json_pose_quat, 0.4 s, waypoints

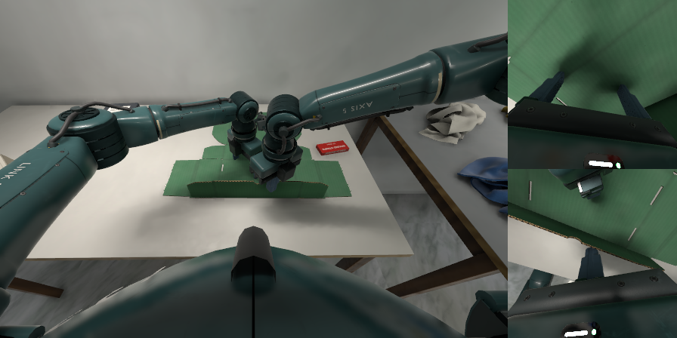R 399 -46 76, 3 4 -100, 56 -83 -1, 0. L 529 25 15, 0 0 -100, -77 -64 0, 99. Base. Head 0 49. Camera 105 0 475, 66 0 -75, 0 -100 0
{"right": {"position": [0.399, -0.046, 0.076], "rotation": [0.013, -0.955, -0.295, -0.019], "gripper": 0.000}, "left": {"position": [0.529, 0.025, 0.015], "rotation": [0.001, 0.906, -0.424, 0.003], "gripper": 0.099}, "base": [0.000, 0.000, 0.000], "head": [-0.002, 0.851]}

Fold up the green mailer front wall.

{"right": {"position": [0.438, -0.066, 0.063], "rotation": [0.043, -0.952, -0.292, -0.086]}, "left": {"position": [0.527, 0.026, 0.001], "rotation": [0.000, 0.905, -0.426, -0.001], "gripper": 0.100}}
